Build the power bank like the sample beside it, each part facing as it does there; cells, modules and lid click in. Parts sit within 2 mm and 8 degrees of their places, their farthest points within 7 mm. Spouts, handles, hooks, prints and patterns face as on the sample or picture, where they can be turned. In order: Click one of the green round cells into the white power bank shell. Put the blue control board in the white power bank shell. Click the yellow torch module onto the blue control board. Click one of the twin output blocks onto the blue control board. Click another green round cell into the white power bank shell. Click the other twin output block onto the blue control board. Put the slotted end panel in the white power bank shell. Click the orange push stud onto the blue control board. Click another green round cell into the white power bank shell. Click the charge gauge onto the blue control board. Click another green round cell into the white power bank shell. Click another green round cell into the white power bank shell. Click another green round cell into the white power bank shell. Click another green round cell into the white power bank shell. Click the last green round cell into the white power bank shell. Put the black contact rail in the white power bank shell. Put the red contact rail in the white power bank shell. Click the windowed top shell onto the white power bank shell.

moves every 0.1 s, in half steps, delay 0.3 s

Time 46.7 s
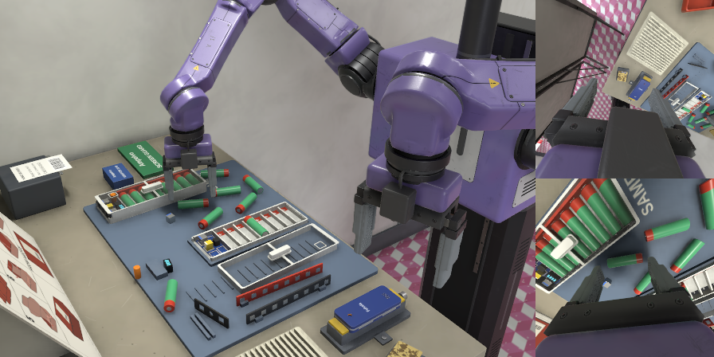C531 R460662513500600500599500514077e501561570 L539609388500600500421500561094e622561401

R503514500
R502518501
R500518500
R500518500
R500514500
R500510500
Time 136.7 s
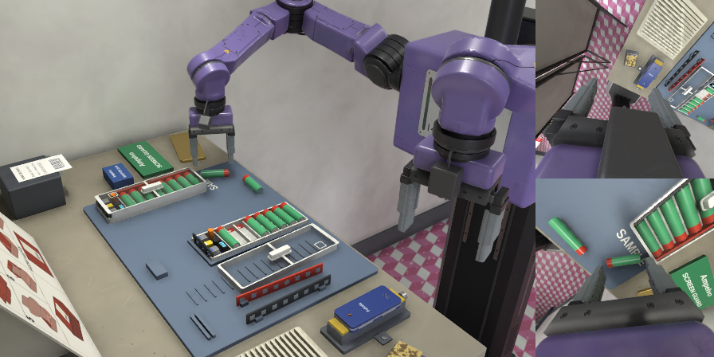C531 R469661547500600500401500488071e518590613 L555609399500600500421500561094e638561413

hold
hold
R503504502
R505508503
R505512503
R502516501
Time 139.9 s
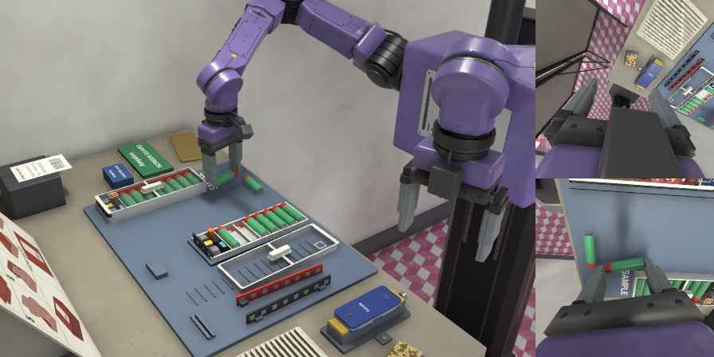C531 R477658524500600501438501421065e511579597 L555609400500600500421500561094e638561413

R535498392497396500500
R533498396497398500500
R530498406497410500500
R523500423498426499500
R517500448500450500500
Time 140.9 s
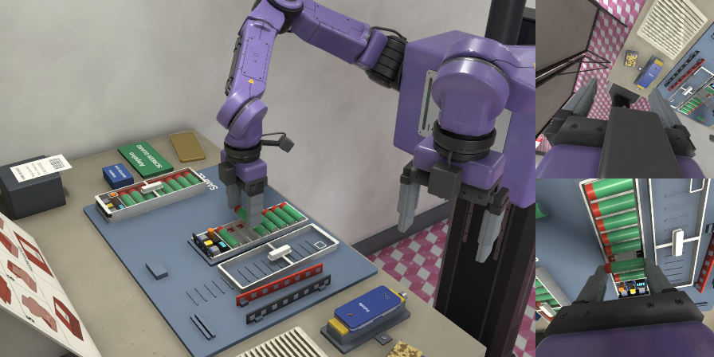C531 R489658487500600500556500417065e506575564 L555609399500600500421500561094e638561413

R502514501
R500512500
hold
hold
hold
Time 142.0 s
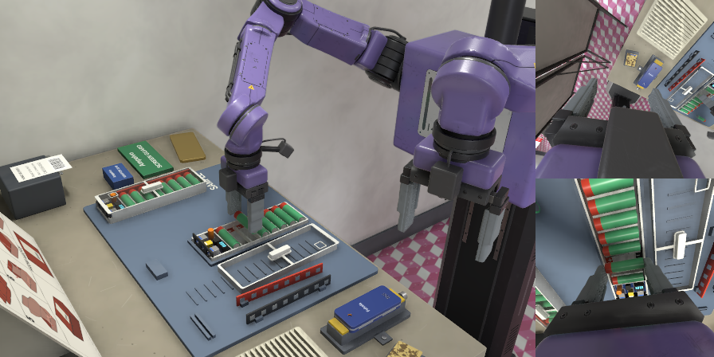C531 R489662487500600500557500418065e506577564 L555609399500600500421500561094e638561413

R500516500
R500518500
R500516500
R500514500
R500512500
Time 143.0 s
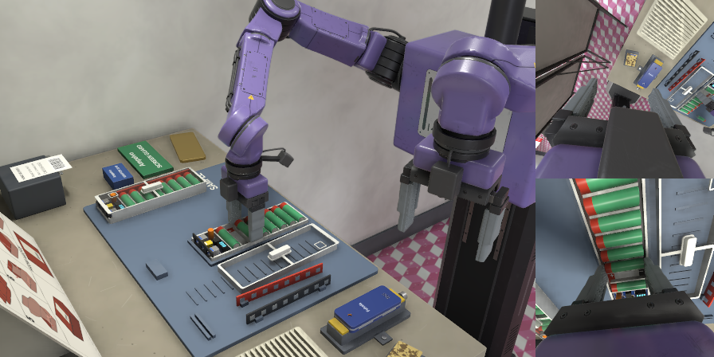C531 R489667487500600500557500418065e505579563 L555609400500600500421500561094e638561413

R500500500
hold
R500496500
R500486500
R500476500
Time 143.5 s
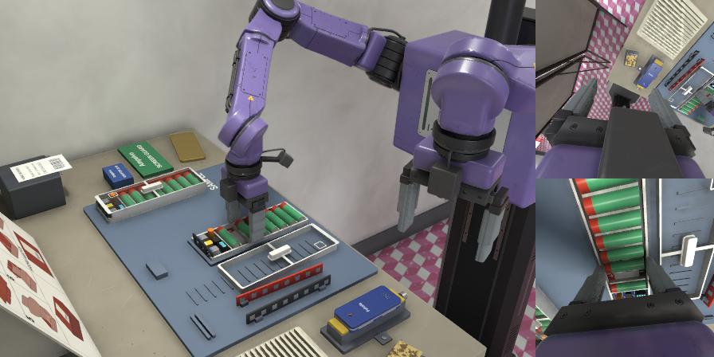C531 R489667487500600500557500418071e505579563 L555609399500600500421500561094e638561413

R502476501500502500500
R503486502500502500460
R502498501500502500460
R502504501500502500460
R500510500500500500469
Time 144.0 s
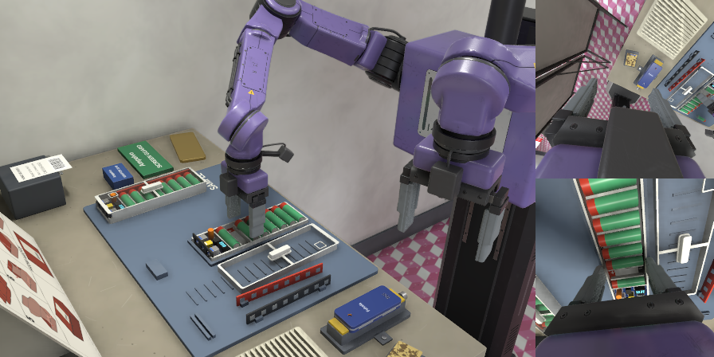C531 R489664487500600500557500418070e505578564 L555609399500600500421500561094e638561413

R500514500
R500520500
R500524500
R500530500
R500538500
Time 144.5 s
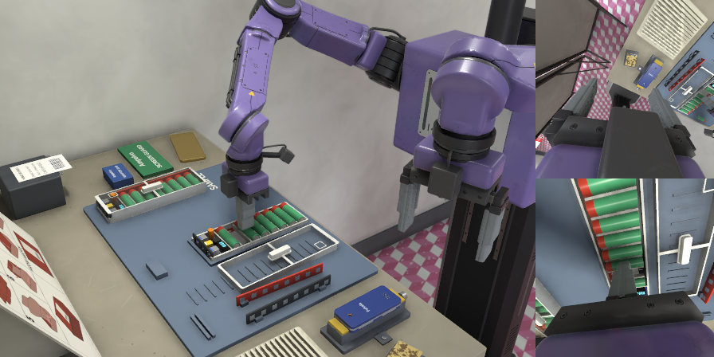C531 R489665487500600500557500418000e505579563 L555609400500600500421500561094e638561413

R499540502
hold
R499536502
R499532502
hold
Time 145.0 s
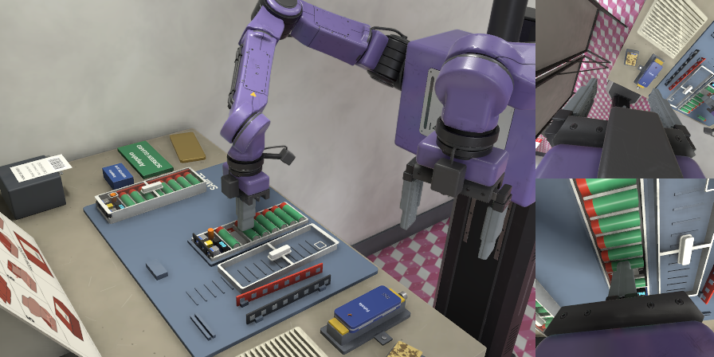C531 R489666487499600499557500418000e505579563 L556608400500600500421500561094e638561413

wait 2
R500514500
R500498503
R501492508
R500486520500502500500
R504478552
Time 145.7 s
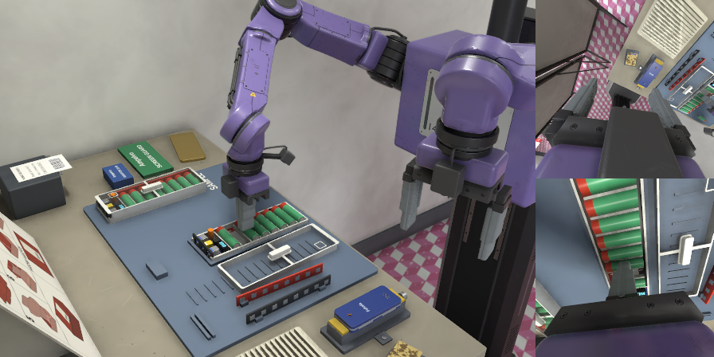C531 R489665487499600500557500418000e505579563 L556609400500600500421500561094e638561413

R507474586500504500540
R506480622500506500540e519486622
R507490645500508500540e528498643
R508496658500508500540e539514656
R512498656501508498538
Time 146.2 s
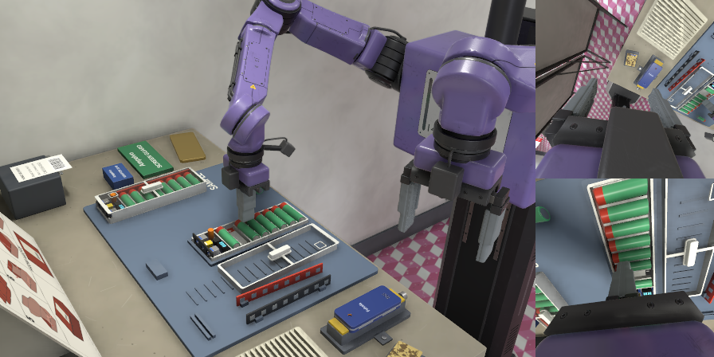C531 R490662496499600500555500417012e506576576 L555609399500600500421500561094e638561413

R513500637501506498500
R511502611
R508502572
R504502540503502500500
R501502516
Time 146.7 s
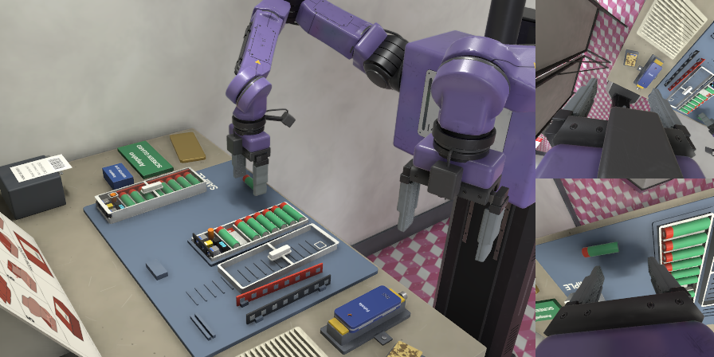C531 R491661524499600499551499414078e513580602 L555609400500600500421500561094e638561413

R501504506
R500506503
R499510502
R499510502
R500508500
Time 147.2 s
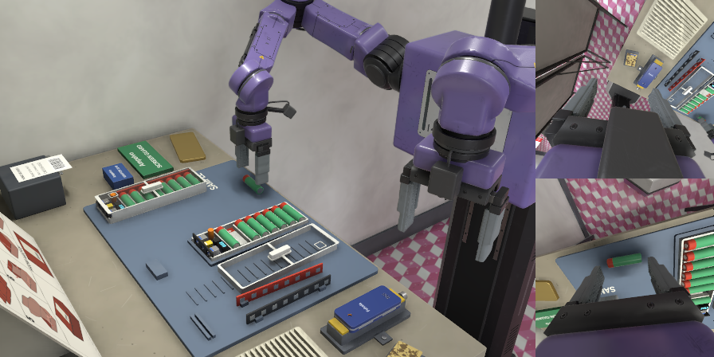C531 R492662534500600500550500413078e517586611 L555609399500600500421500561094e638561413

hold
hold
R500502500
hold
hold
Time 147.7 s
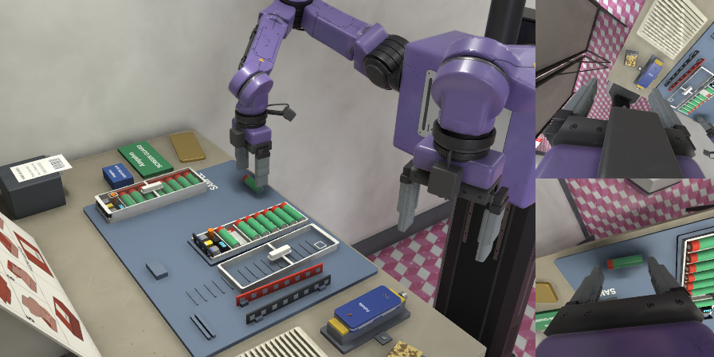C531 R492663534500600500550500413078e517586611 L555609399500600500421500561094e638561413

hold
R502502501500498500500
R503508500500496500500
R503514500
R502520501
R500518500
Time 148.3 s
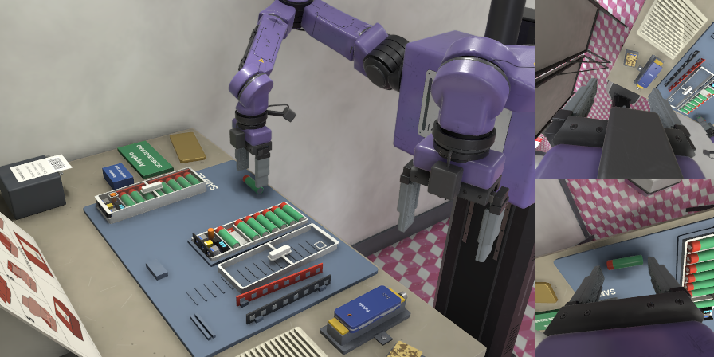C531 R492664534500600500551500414078e517586611 L555609400500600500421500561094e638561413

hold
hold
R500500500500500500460
R500500500500500500460
R500500500500500500460
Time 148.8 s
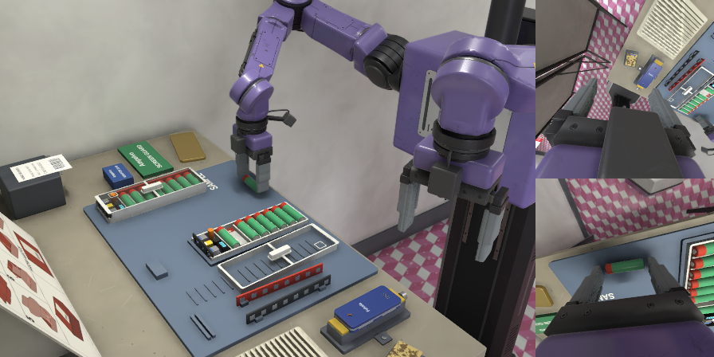C531 R492667534500600500551500414078e516587610 L555609400500600500421500561094e638561413

R500500500500500500490
R500500500500500500490
R500496500500500500490
R500488497
R499472484
R494456467
R487452432500498500500
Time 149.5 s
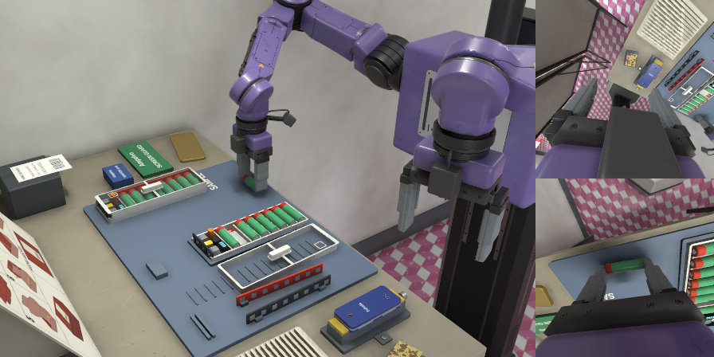C531 R492666534500600500551500414065e516587610 L555609400500600500421500561094e638561413

R481458396500496500500
R479474364
R477488346497494500500
R478498339497494500500
R478500342497494500500
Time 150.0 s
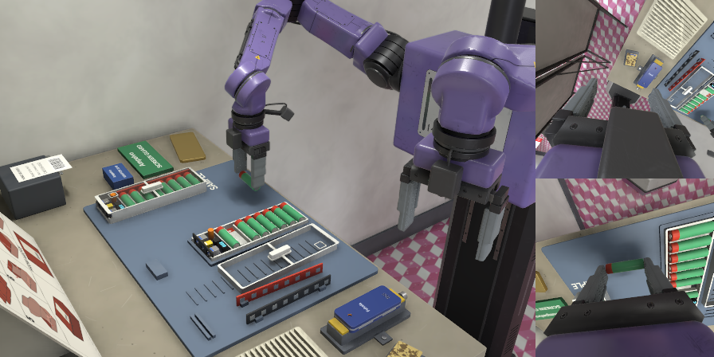C531 R490658520500600501553501415065e512577595 L555609400500600500421500561094e638561413

R481500361497494500500
R484500388
R489500426
R494500461
R495502487
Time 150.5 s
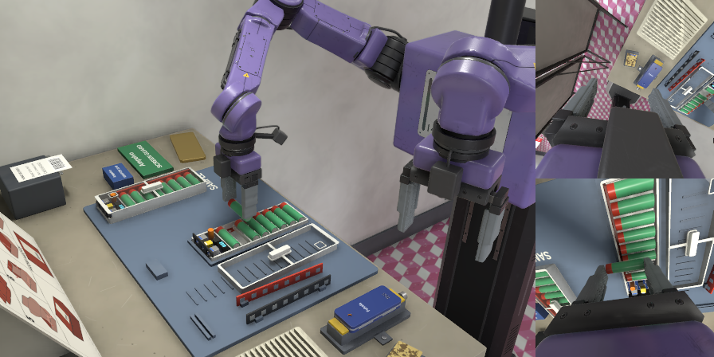C531 R486658492500600501556501417065e507575570 L555609399500600500421500561094e638561413

R497506498
R498510499
R500514500
R500514500
R499512502
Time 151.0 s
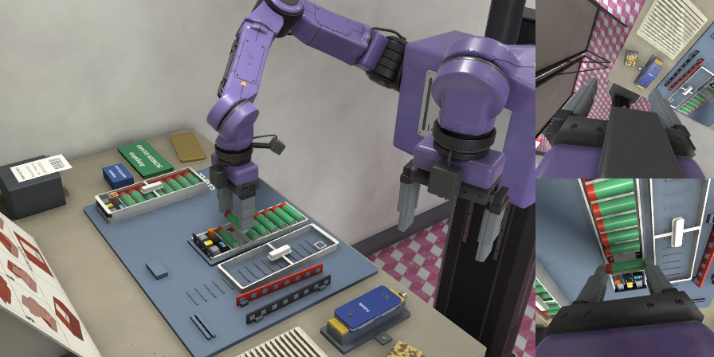C531 R485658484500600500556500417065e506576561 L555609400500600500421500561094e638561413

R499506502
hold
hold
hold
R502502501500498500500
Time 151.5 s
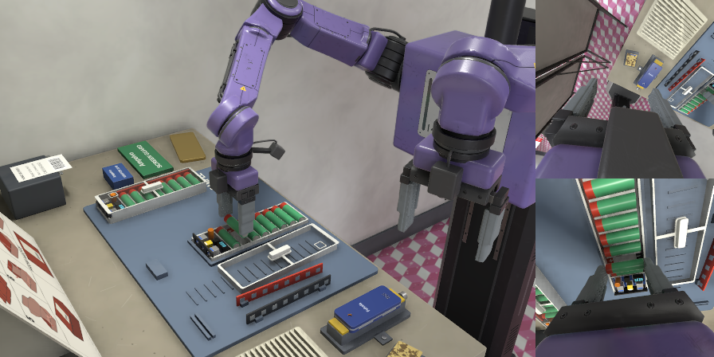C531 R484661484500600500556500417065e506577561 L555609399500600500421500561094e638561413

R503506502
R503510502
R503514502
R502516501
R500518500
R500518500
R500518500
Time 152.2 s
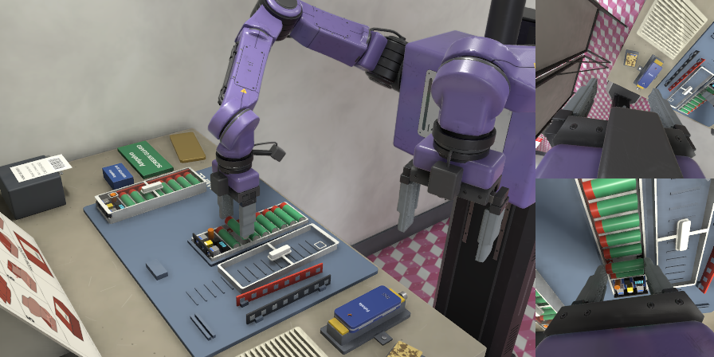C531 R485663485500600500557500418065e505578561 L555609400500600500421500561094e638561413

R500516500
R500512500
hold
hold
hold
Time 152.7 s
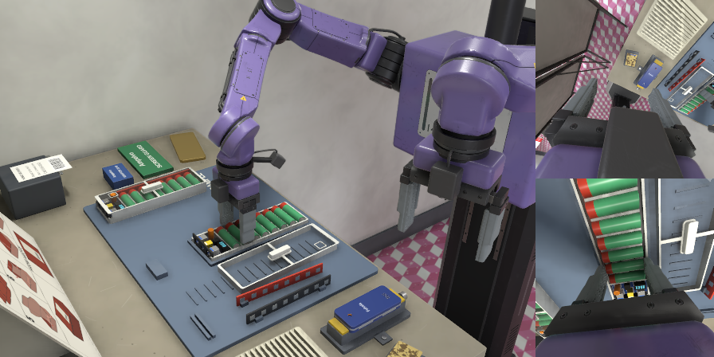C531 R485666485500600500557500418065e505580560 L555609400500600500421500561094e638561413

R500504500500500500510
R500500500500500500506
R500490500
R500478500
R500478500
R498488499500502500460
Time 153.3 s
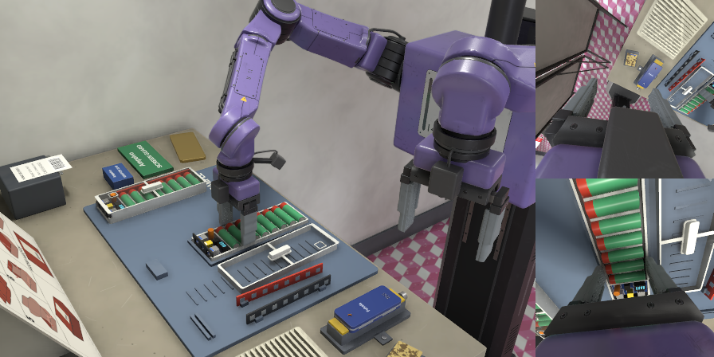C531 R485667485500600500557500418071e505580560 L555609400500600500421500561094e638561413

R497498500500502500460
R497504500500502500460
R500508500500500500469
R500514500
R500520500
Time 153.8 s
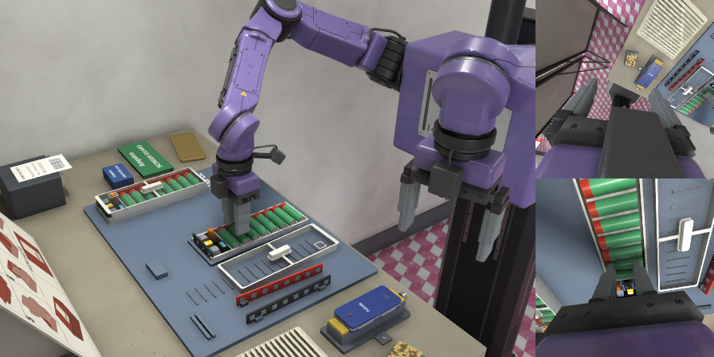C531 R485664485500600500556500417031e505579560 L555609400500600500421500561094e638561413

R500526500
R500532500
R500540500
R500542500
hold
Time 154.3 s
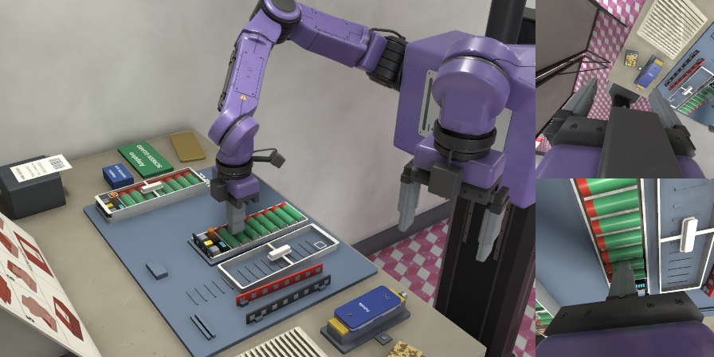C531 R484665484499600499556500417000e505580560 L556609400500600500421500561094e638561413

R499536502
R499532502
hold
hold
hold
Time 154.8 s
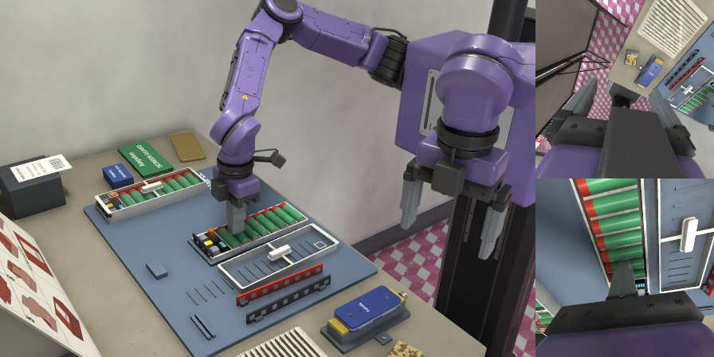C531 R484666484498600499556500417000e505580560 L556608400500600500421500561094e638561413

R500514500
R500498500
R503492495
R510486485
R528478464
R547472441500500500515
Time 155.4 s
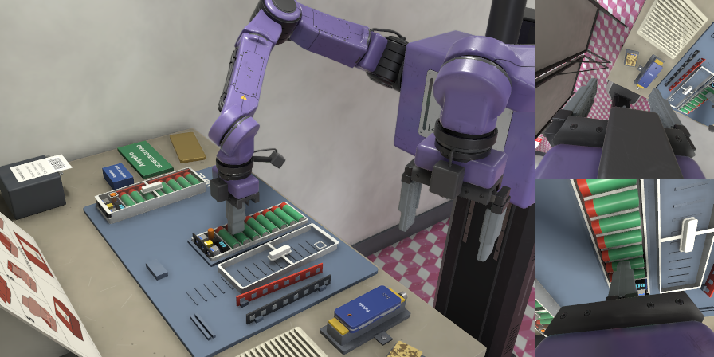C531 R484665484500600500556500417000e505580560 L555609399500600500421500561094e638561413

R567476413
R581486393
R589492382e533500396
R593498380
R592498382
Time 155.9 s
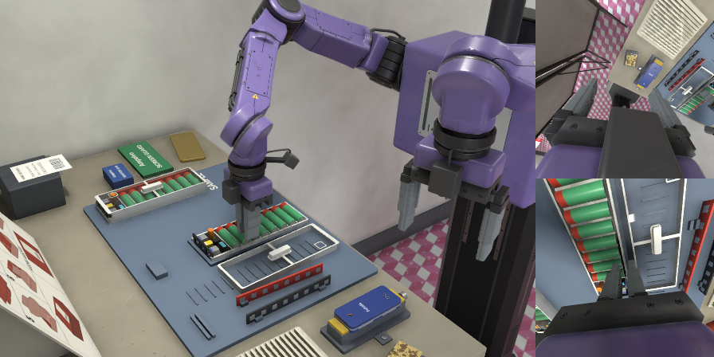C531 R492661474500600500556500417015e506578554 L555609400500600500421500561094e638561413

R588500388
R572500406
R553502430
R530500458
R515500479
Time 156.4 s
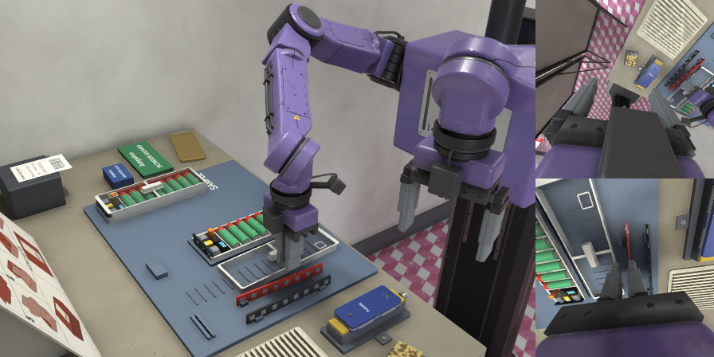C531 R512661448500600501556501417015e516581528 L555609399500600500421500561094e638561413

R505502493
R501504498
R500508500
R499510502
R499510502
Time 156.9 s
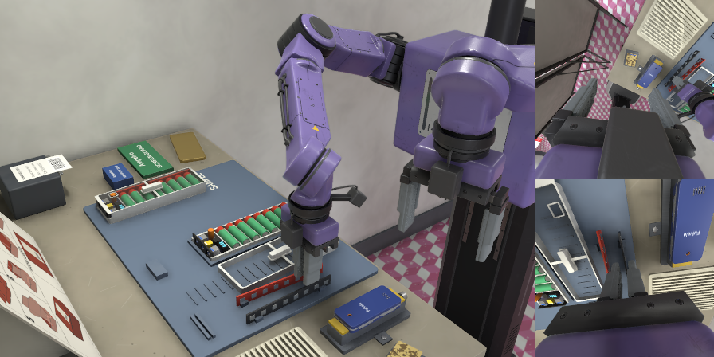C531 R516661443500600500556500417015e519583523 L555609400500600500421500561094e638561413

R499508502
hold
hold
hold
R501504498
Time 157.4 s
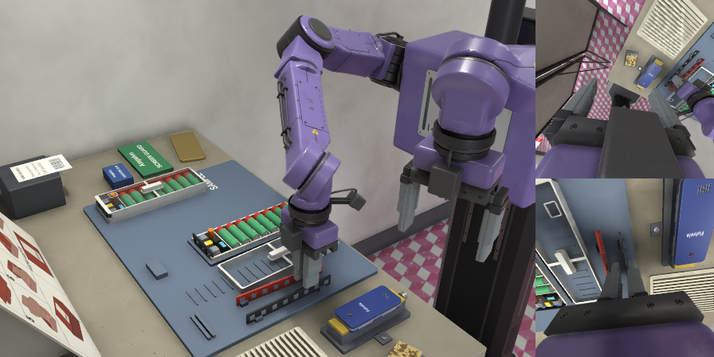C531 R516662443500600500556500417015e519583523 L555609400500600500421500561094e638561413

R501508498
R500516497
R498520499
R500518500
R500512500
hold
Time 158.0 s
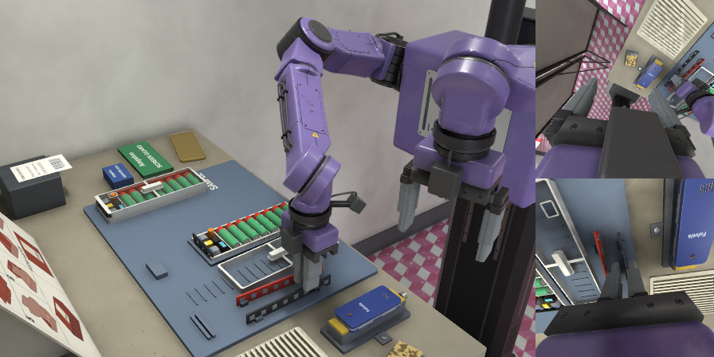C531 R516665442500600500556500417015e519585523 L555609399500600500421500561094e638561413

hold
hold
R500500500500500500485
hold
hold
hold
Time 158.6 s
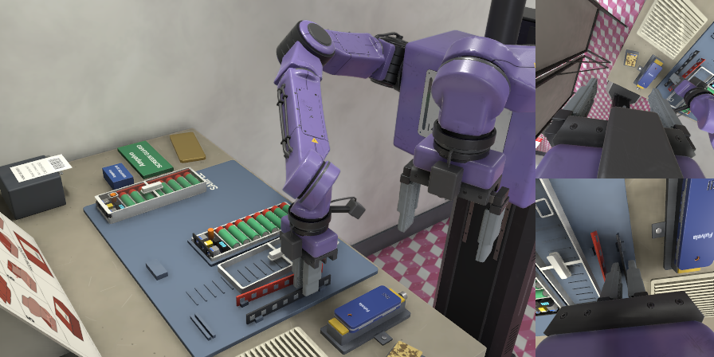C531 R516666442500600500556500417015e519586522 L555609399500600500421500561094e638561413

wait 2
R499494502
R500488503
R499470509
R496454522
R490448555
R485456590e468444586
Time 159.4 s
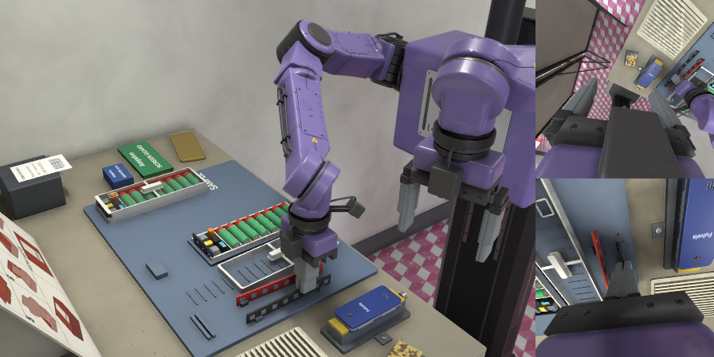C531 R516666442500600500556500417002e519585523 L555609399500600500421500561094e638561413

R479472625e460444614
R476486647e459452633
R475494659e464464644
R475498659e472474645
R478500641e483482630
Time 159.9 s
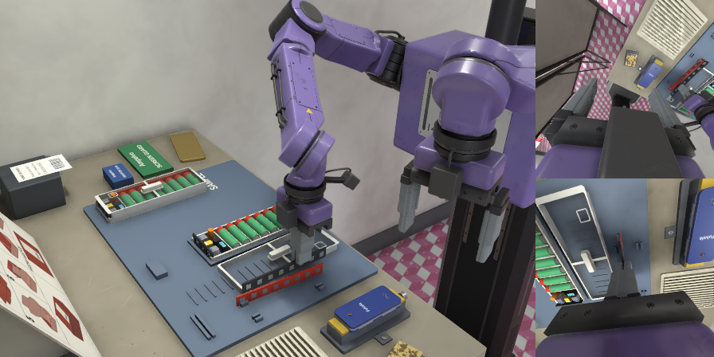C531 R514657454499600499556500417002e514576535 L555609399500600500421500561094e638561413

R483502616
R488502575
R494502543
R497500518
R498500506
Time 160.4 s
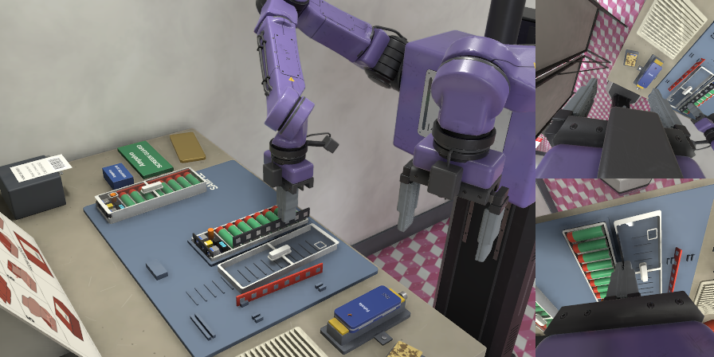C531 R509656484500600499556499417002e509571563 L555609400500600500421500561094e638561413

R499502502
R499504502
R500508500
R500512500
R500512500
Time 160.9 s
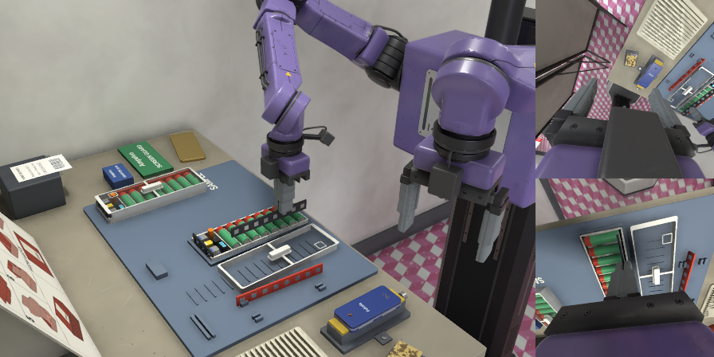C531 R508656490500600500556500417002e509571568 L555609399500600500421500561094e638561413

R500510500
hold
hold
hold
R501502498499500502500
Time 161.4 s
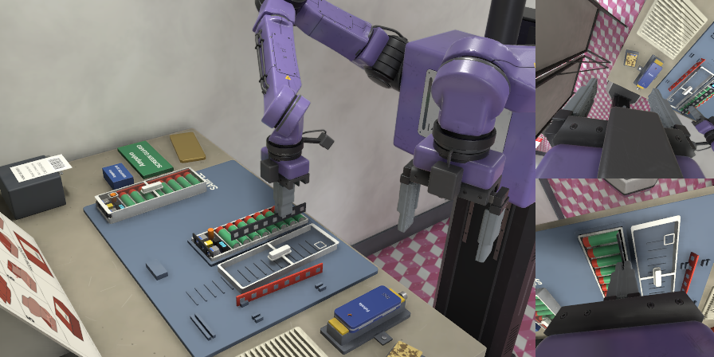C531 R508659490500600500556500417002e508572567 L555609399500600500421500561094e638561413

R501504498498500503500
R501508498497500505500
R502510501
R500510500
R500512500
R500514500
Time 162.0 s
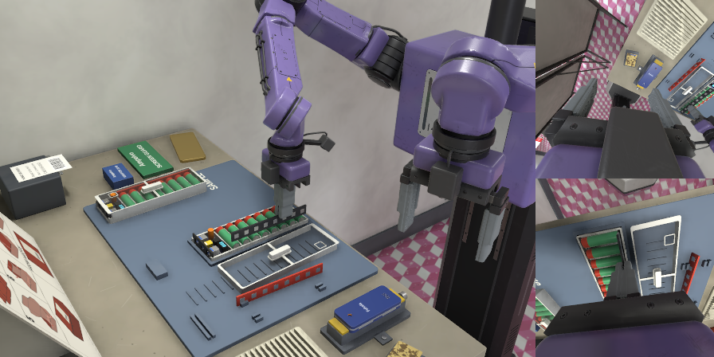C531 R508659490499600499556500417002e508572567 L555609399500600500421500561094e638561413

R500514500
R502510501
R502506501
R504504501
R504502501
